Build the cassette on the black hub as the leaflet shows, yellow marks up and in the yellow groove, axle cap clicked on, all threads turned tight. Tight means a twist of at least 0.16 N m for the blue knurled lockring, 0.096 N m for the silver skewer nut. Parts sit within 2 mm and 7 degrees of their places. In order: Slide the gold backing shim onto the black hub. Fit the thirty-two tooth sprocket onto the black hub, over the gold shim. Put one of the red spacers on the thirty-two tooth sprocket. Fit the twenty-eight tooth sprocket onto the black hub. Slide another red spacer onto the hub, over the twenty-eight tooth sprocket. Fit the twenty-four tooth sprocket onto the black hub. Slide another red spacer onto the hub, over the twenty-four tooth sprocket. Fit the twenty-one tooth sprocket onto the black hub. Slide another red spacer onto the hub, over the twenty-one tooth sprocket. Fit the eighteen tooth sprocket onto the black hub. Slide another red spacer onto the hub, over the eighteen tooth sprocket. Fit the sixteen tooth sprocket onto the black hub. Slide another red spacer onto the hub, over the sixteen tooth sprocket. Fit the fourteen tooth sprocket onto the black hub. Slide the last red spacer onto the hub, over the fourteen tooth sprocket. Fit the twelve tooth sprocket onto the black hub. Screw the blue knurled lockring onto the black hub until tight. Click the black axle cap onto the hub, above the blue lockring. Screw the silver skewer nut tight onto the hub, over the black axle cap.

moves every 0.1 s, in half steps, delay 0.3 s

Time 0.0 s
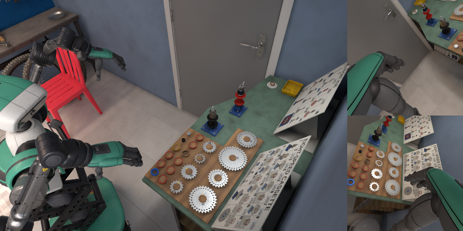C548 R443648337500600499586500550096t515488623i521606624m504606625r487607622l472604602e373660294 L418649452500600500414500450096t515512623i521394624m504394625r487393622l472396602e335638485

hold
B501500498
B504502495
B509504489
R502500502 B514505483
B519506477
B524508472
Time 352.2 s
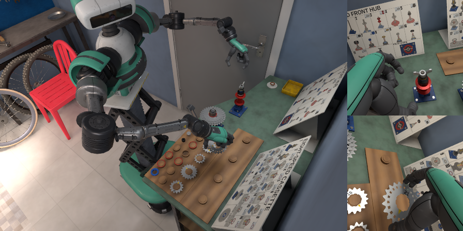C548 R525712397500600500599500516084t515498625i523597625m506598625r490542558l478541553e431632357 L562688494481591462412501547040t515491617i515415618m506457575r491460566l479461560e489662581

R505476592500536500500
R502482598500534500500
R503488602500534500500t499506500i500497500e591492572
R503496602500536502500
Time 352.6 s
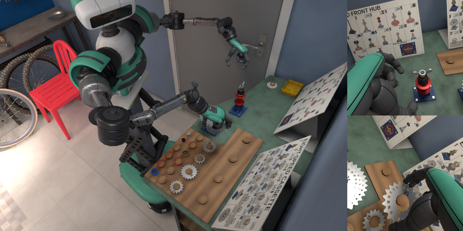C548 R526705417501600500599499488084t515498625i523597625m506598625r490542558l478541553e444631362 L562688494481591462412500547040t515491617i515415618m506457575r491460566l479461560e489662581

R502508585500534502500
R502516563500530500500
R502532539500524500500
R500544522500522500500
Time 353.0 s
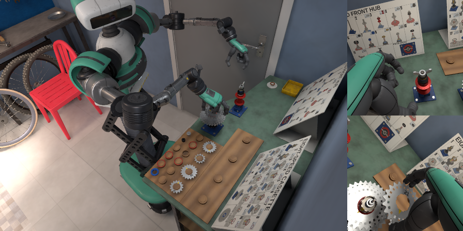C548 R527702437501600499593499463084t515498624i524597625m506598625r490542558l478541553e461630376 L562689494481591462412500547040t515491617i515415618m506457575r491460566l479461560e489663581

R500546510500518500500
R500542502498516500500e512520522
R500526500
R500508500500504498500
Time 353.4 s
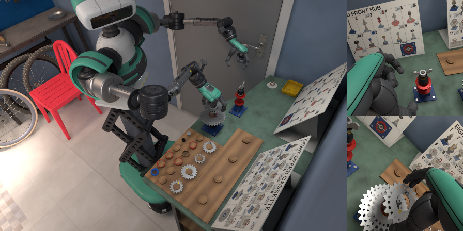C548 R527708447500600499584500446084t515498624i524597625m506598625r490542558l478541553e471635388 L562688494481591462412501547040t515491617i515415618m506457575r491460566l479461560e489662581

R498504500t501507502
hold
hold
R500504502498500502500
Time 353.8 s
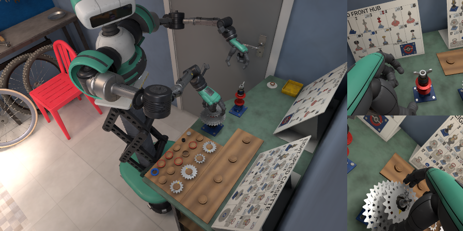C548 R528714447500600499580499440084t515498624i524597625m506598625r490542558l478541553e472638391 L562688494481591462412500547040t515491617i515415618m506457575r491460566l479461560e489662581

R497508504496502501500
R497510504498502502500
R500506502
R500504500
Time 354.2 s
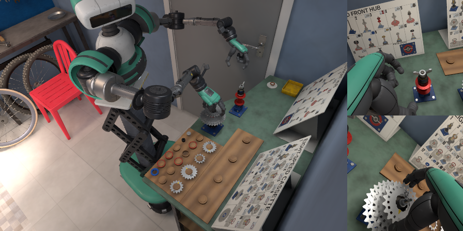C548 R527714447500600499580499440084t515498625i524597625m506598625r490542558l478541553e473638391 L562688494481591462412500547040t515491617i515415618m506457575r491460566l479461560e489662581

hold
hold
R500502498
hold
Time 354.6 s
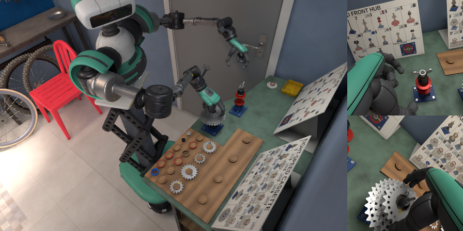C548 R527716448499600497579499439084t515498625i524597625m506598625r490542558l478541553e473639392 L562688494481591462412501547040t515491617i515415618m506457575r491460566l479461560e489662581

R498504500
hold
hold
hold
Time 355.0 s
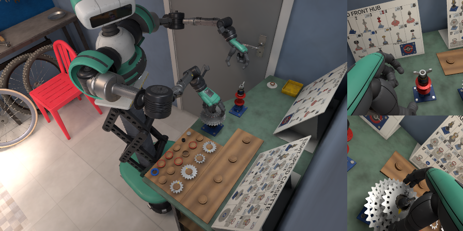C548 R527716448499600497579499439084t515498625i524597625m506597625r490542558l478541553e473639392 L562688494481591462412501547040t515491617i515415618m506457575r491460566l479461560e489662581

R500496500
R500494500502500498500
R500494498509500497500
R499496496513500494500
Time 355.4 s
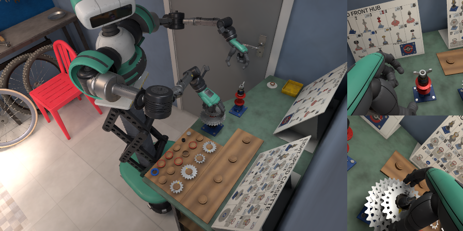C548 R527717448499600497579499439084t515498625i524597625m506597625r490542558l478541553e473640392 L562688494481591462412500547040t515491617i515415618m506457575r491460566l479461560e489662581

R497498495517500493500
R497500495520500491500
R496500497517500493500
R498498500511500494500
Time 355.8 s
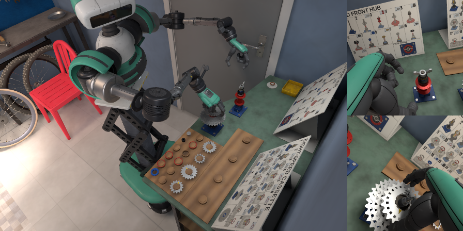C548 R527716448502600504579500439083t515498625i524597625m506597625r490542558l478541553e472640389 L562688494481591462412501547040t515491617i515415618m506457575r491460566l479461560e489662581

R500498500507500497500t500505500i500496501
hold
hold
hold
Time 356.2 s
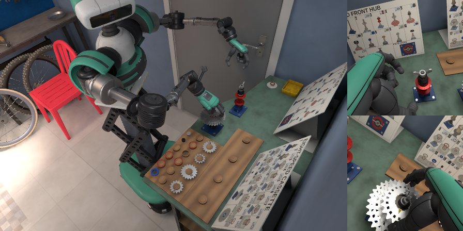C548 R527716447507599513579503439083t516499625i524597625m506597625r490542558l478541553e468641384 L562688494481591462412501547040t515491617i515415618m506457575r491460566l479461560e489662581

R498500500507500495500e493498491
R496502497514500490500
R496502497516500490500
R496500497513500492500
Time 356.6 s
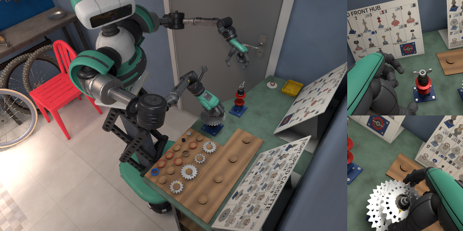C548 R527716448508599515579503439083t515498624i524597625m506596625r490542558l478541553e467641383 L562688494481591462412501547040t515491617i515415618m506457575r491460566l479461560e489662581

R498500498509500495500
hold
hold
hold
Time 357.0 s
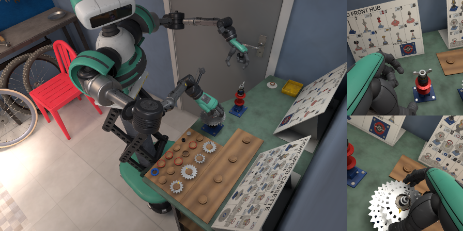C548 R527716447514596525580504439083t515498624i524597625m506596625r490542558l478541553e464642379 L562688494481591462412501547040t515491617i515415618m506457575r491460566l479461560e489662581

R500500500500500498500
R500500500501500496500
R500502500
R500502500500500498500
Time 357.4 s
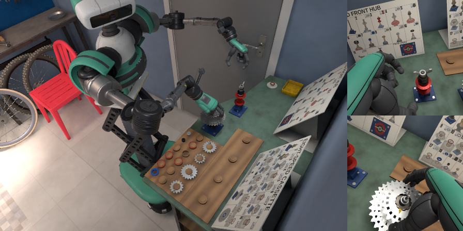C548 R527716447514596525580504440083t515498624i524597625m506596625r490542558l478541553e463643378 L562688494481591462412501547040t515491617i515415618m506457575r491460566l479461560e489662581

R500502500
hold
R500502500
hold
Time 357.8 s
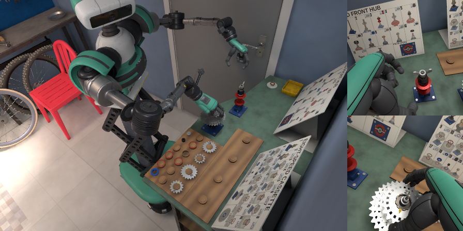C548 R527716447516595526580503440083t515498624i524597625m506596625r490542558l478541553e463643378 L562688494481591462412501547040t515491617i515415618m506457575r491460566l479461560e489662581

R500502500
R500504500
hold
Rt500507501i499495501m500498500
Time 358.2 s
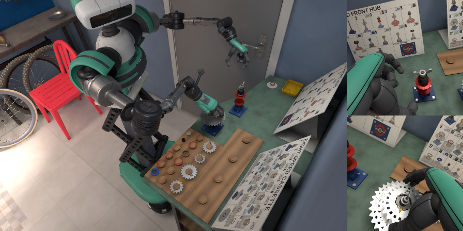C548 R527717447516595526580503440083t515498624i524597625m506595625r490542558l478541553e463644378 L562688494481591462412501547040t515491617i515415618m506457575r491460566l479461560e489662581

hold
hold
R498496500502500500500
R498494500504500499500
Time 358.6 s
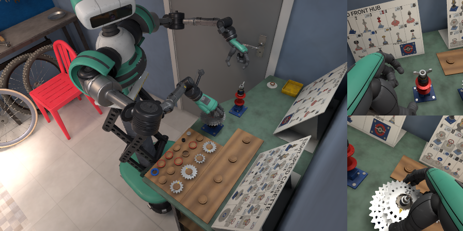C548 R527717447516595526580503440082t515499625i524597625m506594625r490542558l478541553e463644378 L562688494481591462412500547040t515491617i515415618m506457575r491460566l479461560e489662581

R498496500511500496500
R498500500515500494500
R496500497515500494500
R498500498513500494500e486504487
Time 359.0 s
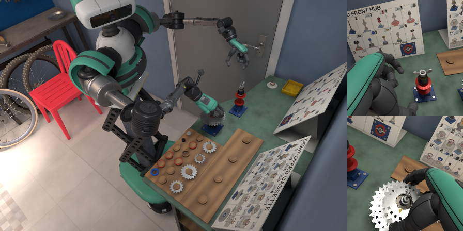C548 R527717448517595528580504440081t515499625i524597625m506594625r490542558l478541553e463644378 L562688494481591462412501547040t515491617i515415618m506457575r491460566l479461560e489662581

R498500500
hold
hold
hold
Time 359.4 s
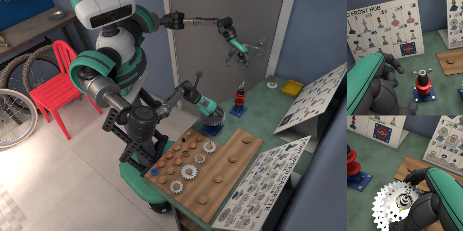C548 R527717448520591536580506440081t515500625i524598625m506594625r490542558l478541553e459645374 L562688494481591462412500547040t515491617i515415618m506457575r491460566l479461560e489662581

R498500500507500495500
R498500500513500492500
R496500497516500490500
R496500497513500492500
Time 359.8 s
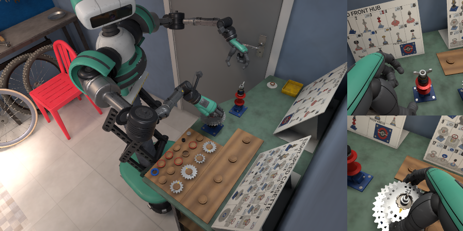C548 R527717448521590537580506440081t515500625i524598625m506594625r490542558l478541553e459645374 L562688494481591462412500547040t515491617i515415618m506457575r491460566l479461560e489662581

hold
Rt501505500i499493501
hold
hold
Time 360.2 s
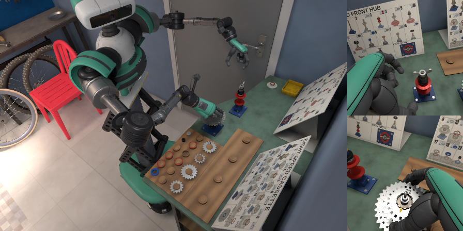C548 R526717448526585546580507441081t515500625i524598625m506594625r490542558l478541553e455648371 L562688494481591462412501547040t515491617i515415618m506457575r491460566l479461560e489662581

Rt501504501i499496501
Rt500502500i500499500
Rt499500500i500501500m500501500
Rt500499500i500502500m500502500
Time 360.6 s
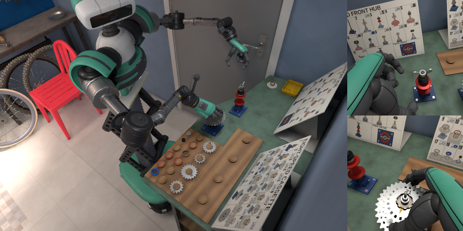C548 R527717448526585546580507441081t515499624i524597625m506593625r490542558l478541553e454648370 L562688494481591462412501547040t515491617i515415618m506457575r491460566l479461560e489662581

Rt500498500i500502500m500503500
Rt500498500i500502500m500503500
Rt500495500i500503500m500507500r500500501l500500501
Rt500494500m500507500r500500502l501498503
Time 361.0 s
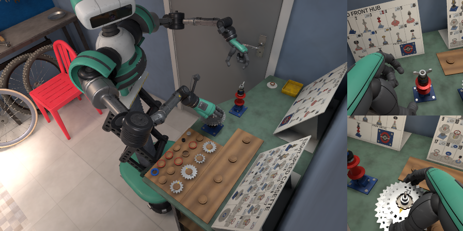C548 R527717448526585546580507441084t515498624i524599625m506594625r490542558l478541553e454648370 L562688494481591462412501547040t515491617i515415618m506457575r491460566l479461560e489662581

Ri500502500
Rr500500502l500500502
Rm500501500r500500502l500500502
hold
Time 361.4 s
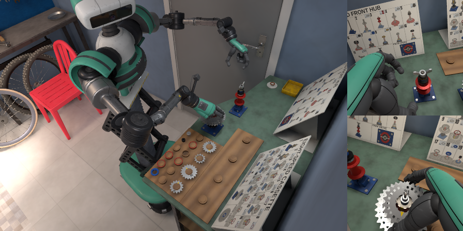C548 R527717448526585546580507441096t515492624i524603625m507602625r490541560l479540555e454648370 L562688494481591462412501547040t515491617i515415618m506457575r491460566l479461560e489662581

Rr500500502l500500502
Rr500500502
Rr500500502l500500502
R500496500t500498500i500502500m500502500r500500502l501500501
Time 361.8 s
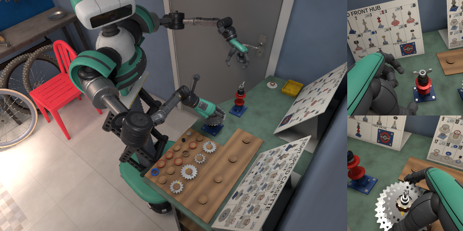C548 R527717448526585546580507441096t515490624i524604625m507603625r490541562l478539557e454648370 L562688494481591462412501547040t515491617i515415618m506457575r491460566l479461560e489662581

R500484500t500497499i500502499m500503500
R500468500r500499501
R500452500r500499501e497470491
R500446500e497466491
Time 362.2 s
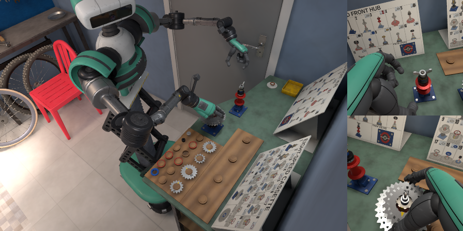C548 R527717448526585546580507441096t515490624i524604625m507604625r490541564l478539559e454648370 L562688494481591462412501547040t515491617i515415618m506457575r491460566l479461560e489662581

R500454500e497474493
R500468500e497484495
R500482500
hold
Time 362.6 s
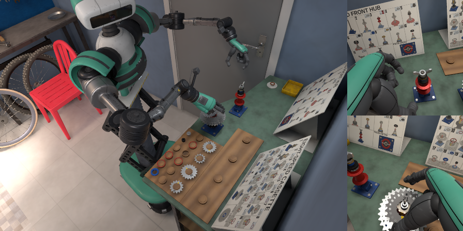C548 R527707448527585546580507441096t515488623i523601626m507606625r490540566l479540559e454643369 L562688494481591462412501547040t515491617i515415618m506457575r491460566l479461560e489662581

hold
hold
hold
Ri499504498m499494500
Ri496504498m498470495
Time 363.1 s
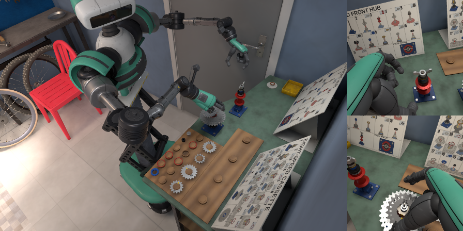C548 R527704448526585546580507441096t515488623i523601626m507606625r490540566l479540559e453641369 L562688494481591462412500547040t515491617i515415618m506457575r491460566l479461560e489662581

Ri494504498m499447475
Ri493504498m500448459
Ri498504498m500470458
Ri498504498m500490477
Ri499504499m501498489
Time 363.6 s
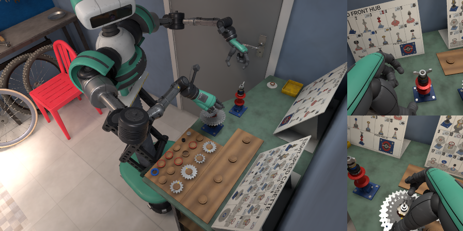C548 R527704448526585546580507441079t515488623i519601625m506562611r490540566l479540559e453641369 L562688494481591462412501547040t515491617i515415618m506457575r491460566l479461560e489662581

Rm501499495
hold
Rm500500498
hold
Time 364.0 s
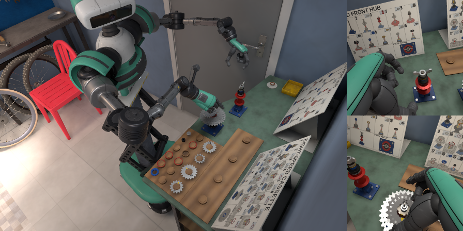C548 R527704448526585546580507441070t515488623i516602625m506544578r490540566l479540559e453641369 L562688494481591462412501547040t515491617i515415618m506457575r491460566l479461560e489662581

R500498500498498500500t500509502i499491502
R500500502493498503500t500515502i499486502
R497502504487498506500t500509502i500491502
R497504504478498510500t500512502i500489502m500500498r500500499l500500499
R497504506473496514500t500500499i500499499m501500500r500500501l500499501
R499506506471494515500i500500499m500500501
